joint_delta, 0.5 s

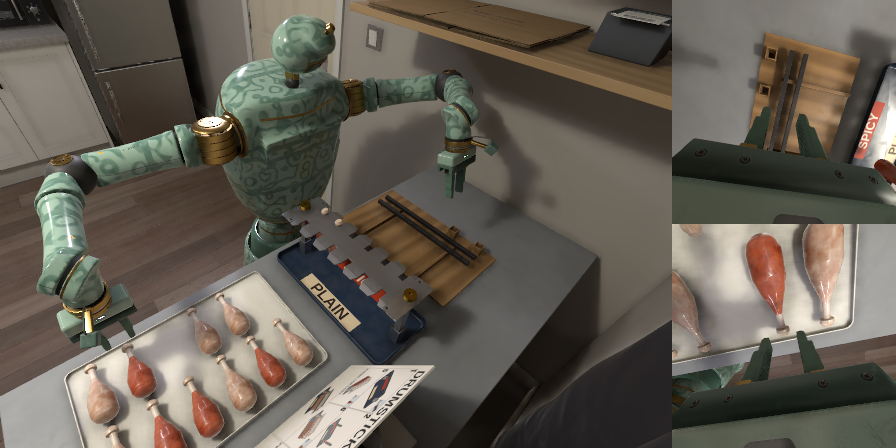R joints 106 104 -96 96 -125 107 -41, 326 -621 75, 0 0 -100, -2 -100 0, 36. L joints 119 49 -95 106 -122 104 23, 544 231 196, 26 -1 -97, -2 -100 0, 36. Torso joints 243. Base. Camera 865 -545 754, -52 52 -68, 66 75 6

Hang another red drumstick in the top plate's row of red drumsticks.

R542496398495521418540500 L499500500500500499500500 B500500500
